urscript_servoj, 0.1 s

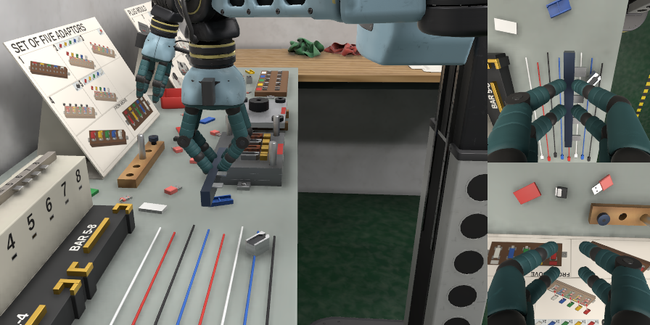R joints 85 26 -91 85 71 -77 -31, 574 -77 121, 30 1 -96, -4 100 0, 24, tips 19 -20 131, 19 20 131, -19 20 131, -19 -20 131. L joints 79 91 -84 129 87 -87 37, 355 349 135, 0 0 -100, -100 1 0, 5, tips 18 11 130, 19 -11 130, -19 -11 130, -19 11 130. Torso joints 739. Base. Camera 250 968 392, 10 -92 -39, -99 -10 -2
servoj([1.4862, 0.4481, -1.5931, 1.4857, 1.2402, -1.3435, -0.5337]) # right
rq_move(199) # right
set_thumb([0.019, -0.020, 0.131]) # right
set_index([0.019, 0.020, 0.131]) # right
set_middle([-0.019, 0.020, 0.131]) # right
set_ring([-0.019, -0.020, 0.131]) # right
servoj([1.3872, 1.5872, -1.4581, 2.2443, 1.5251, -1.5105, 0.6519]) # left
rq_move(244) # left
set_thumb([0.018, 0.011, 0.130]) # left
set_index([0.019, -0.011, 0.130]) # left
set_middle([-0.019, -0.011, 0.130]) # left
set_ring([-0.019, 0.011, 0.130]) # left
set_torso([0.739])
set_base([0.000, 0.000, 0.0000])

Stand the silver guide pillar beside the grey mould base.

servoj([1.4793, 0.2073, -1.5765, 1.2803, 1.2507, -1.3870, -0.4918]) # right
servoj([1.3883, 1.5877, -1.4568, 2.2456, 1.5257, -1.5127, 0.6529]) # left
rq_move(255) # left
set_thumb([0.018, -0.013, 0.118]) # left
set_index([0.019, 0.027, 0.101]) # left
set_middle([-0.019, 0.027, 0.100]) # left
set_ring([-0.019, -0.026, 0.103]) # left
set_base([0.000, 0.000, -0.0003])
